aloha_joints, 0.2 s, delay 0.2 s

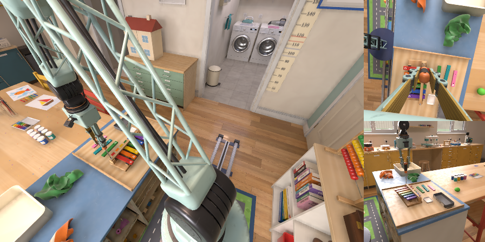R joints 10 33 123 0 24 80, 644 -110 1013, 0 0 -100, 100 -1 0, 31. Torso joints 214. Camera 17 136 1648, 32 -65 -69, -90 -44 0
[0.179, 0.575, 2.149, 0.002, 0.417, 1.396, 0.18, 0.214]

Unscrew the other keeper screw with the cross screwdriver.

[0.180, 0.575, 2.145, 0.001, 0.421, 1.905, 0.00, 0.214]
